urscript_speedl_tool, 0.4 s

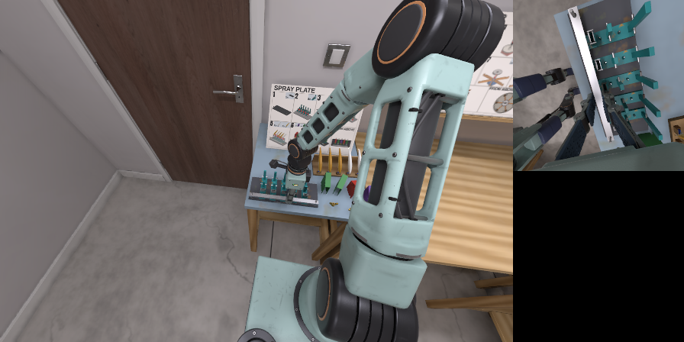R 133 699 376, -1 100 -5, 14 5 99, 16. Base. Camera 741, 0 81 59, 100 0 0

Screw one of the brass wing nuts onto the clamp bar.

speedl(in_tool([0.000, 0.000, -0.010, 0.00, 0.00, 0.00]), a=5)
rq_move(199)
set_base([0.000, 0.000, 0.000])
